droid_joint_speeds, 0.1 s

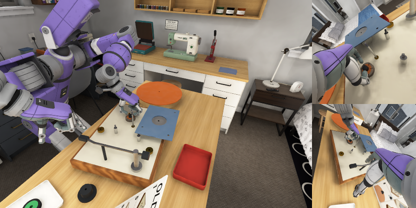R joints 139 94 -79 109 116 -84 -25, 395 -376 1067, 0 0 -100, 71 71 0, 70, tips 15 -12 123, 15 102 125, 6 44 74, -10 40 66. L joints 144 5 -108 106 71 -79 110, 485 -87 939, -1 0 -100, -100 -9 1, 16, tips 17 -25 106, 17 -69 108, 6 -44 74, -10 -41 66. Torso joints 356. Base. Camera 741 -649 1423, -19 80 -56, 97 25 3

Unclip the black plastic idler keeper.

[0.00, 0.00, 0.00, 0.00, 0.00, 0.00, 0.00, 0.27, 0.000, 0.000, 0.000, 0.000, 0.000, 0.000, 0.000, 0.000, 0.000, 0.000, 0.000, 0.000, -0.03, -0.02, -0.02, 0.00, -0.03, 0.00, 0.03, 0.83, 0.000, 0.000, 0.000, 0.000, 0.000, 0.000, 0.000, 0.000, 0.000, 0.000, 0.000, 0.000, 0.000, 0.000, 0.000, 0.00]
